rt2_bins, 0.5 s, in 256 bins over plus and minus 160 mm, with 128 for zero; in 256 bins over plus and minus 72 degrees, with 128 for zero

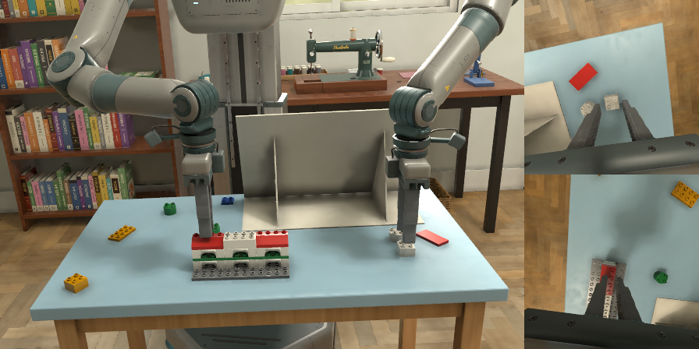R 565 46 87, -1 -1 -100, -99 -15 1, 19. L 477 441 51, 0 0 -100, 99 12 0, 46. Base. Camera 1476 336 557, -92 -17 -36, -17 98 -5

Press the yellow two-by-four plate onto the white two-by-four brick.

0 98 64 142 128 127 167 154 128 128 128 128 128 128 164 128 128 128
